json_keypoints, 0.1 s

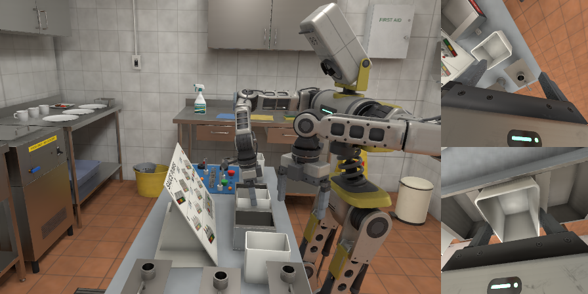R 372 15 108, -20 5 -98, -21 -98 0, 89. L 350 360 248, 0 0 -100, -50 86 0, 110. Base. Camera 671 1033 607, -16 -94 -29, -99 16 2
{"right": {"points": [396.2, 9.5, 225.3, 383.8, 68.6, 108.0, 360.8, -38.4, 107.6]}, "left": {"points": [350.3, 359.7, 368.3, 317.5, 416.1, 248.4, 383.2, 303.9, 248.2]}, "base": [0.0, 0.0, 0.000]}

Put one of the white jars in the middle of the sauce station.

{"right": {"points": [396.4, 9.6, 225.1, 385.6, 75.1, 107.9, 359.8, -44.5, 107.3]}, "left": {"points": [350.3, 359.7, 368.1, 317.6, 416.1, 248.2, 383.2, 303.9, 248.0]}, "base": [-0.1, 0.0, 0.000]}
